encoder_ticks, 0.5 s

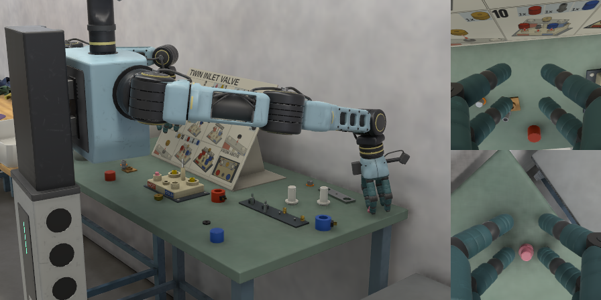R joints 82 28 -97 42 -94 70 -44, 650 -315 794, 14 -9 -99, -50 -87 0, 21, tips 19 -18 131, 19 19 131, -19 19 131, -19 -19 131. L joints 104 86 -102 129 -88 91 -47, 362 321 908, 0 0 -100, 0 -100 0, 26, tips 19 21 131, 19 -21 131, -19 -21 131, -19 21 131. Torso joints 628. Base. Camera -436 -1393 1354, 49 83 -27, 86 -51 -1
2982,2372,940,2531,983,2849,1547,21,19,-18,131,19,19,131,-19,19,131,-19,-19,131,3236,3023,886,3515,1049,3085,1515,26,19,21,131,19,-21,131,-19,-21,131,-19,21,131,628,0,0,2048

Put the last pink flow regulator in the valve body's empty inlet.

2982,2372,940,2530,983,2849,1547,7,19,-11,131,19,11,131,-19,11,131,-19,-10,131,3236,3022,886,3514,1049,3085,1515,26,19,21,131,19,-21,131,-19,-21,131,-19,21,131,628,0,0,2048
